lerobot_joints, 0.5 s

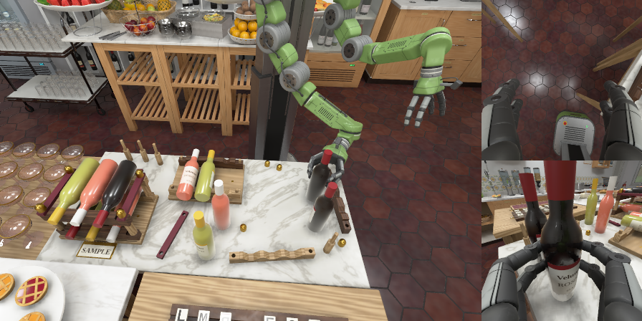R joints -32 12 18 40 71 104 -11, 565 -184 128, 49 -84 -25, -86 -50 -1, 49, tips 19 -32 146, 18 33 146, -18 33 146, -18 -32 146. L joints 6 -21 67 73 140 118 -128, 552 244 266, 40 4 -92, 13 -99 1, 126, tips 18 74 147, 18 -74 147, -18 -74 147, -18 74 147. Torso joints 840. Base. Camera 976 -662 809, -64 26 -73, 37 93 0
{"right_j1.pos": -31.9, "right_j2.pos": 11.9, "right_j3.pos": 17.9, "right_j4.pos": 39.6, "right_j5.pos": 71.1, "right_j6.pos": 104.4, "right_j7.pos": -11.5, "right_grip.pos": 39, "right_thumb_x.pos": 19.0, "right_thumb_y.pos": -31.8, "right_thumb_z.pos": 145.8, "right_index_x.pos": 18.4, "right_index_y.pos": 33.1, "right_index_z.pos": 146.0, "right_middle_x.pos": -18.4, "right_middle_y.pos": 33.2, "right_middle_z.pos": 146.1, "right_ring_x.pos": -18.4, "right_ring_y.pos": -32.4, "right_ring_z.pos": 145.7, "left_j1.pos": 5.6, "left_j2.pos": -21.1, "left_j3.pos": 67.4, "left_j4.pos": 73.3, "left_j5.pos": 140.2, "left_j6.pos": 117.8, "left_j7.pos": -127.9, "left_grip.pos": 100, "left_thumb_x.pos": 18.4, "left_thumb_y.pos": 74.0, "left_thumb_z.pos": 146.6, "left_index_x.pos": 18.4, "left_index_y.pos": -74.1, "left_index_z.pos": 146.5, "left_middle_x.pos": -18.4, "left_middle_y.pos": -74.1, "left_middle_z.pos": 146.5, "left_ring_x.pos": -18.4, "left_ring_y.pos": 74.1, "left_ring_z.pos": 146.5, "t1.pos": 839.5, "forward.pos": 0.0, "left.pos": 0.0, "turn_left.pos": 0.0}

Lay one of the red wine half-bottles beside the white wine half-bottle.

{"right_j1.pos": -27.5, "right_j2.pos": 2.9, "right_j3.pos": 22.5, "right_j4.pos": 49.8, "right_j5.pos": 67.9, "right_j6.pos": 111.4, "right_j7.pos": -3.4, "right_grip.pos": 27, "right_thumb_x.pos": 18.9, "right_thumb_y.pos": 5.0, "right_thumb_z.pos": 130.0, "right_index_x.pos": 18.4, "right_index_y.pos": -20.6, "right_index_z.pos": 116.4, "right_middle_x.pos": -18.4, "right_middle_y.pos": -21.4, "right_middle_z.pos": 116.6, "right_ring_x.pos": -18.4, "right_ring_y.pos": 19.5, "right_ring_z.pos": 118.7, "left_j1.pos": 5.6, "left_j2.pos": -21.1, "left_j3.pos": 67.3, "left_j4.pos": 73.4, "left_j5.pos": 140.3, "left_j6.pos": 117.7, "left_j7.pos": -127.9, "left_grip.pos": 100, "left_thumb_x.pos": 18.4, "left_thumb_y.pos": 74.0, "left_thumb_z.pos": 146.6, "left_index_x.pos": 18.4, "left_index_y.pos": -74.1, "left_index_z.pos": 146.5, "left_middle_x.pos": -18.4, "left_middle_y.pos": -74.1, "left_middle_z.pos": 146.5, "left_ring_x.pos": -18.4, "left_ring_y.pos": 74.1, "left_ring_z.pos": 146.5, "t1.pos": 839.9, "forward.pos": 0.1, "left.pos": 0.0, "turn_left.pos": 0.0}
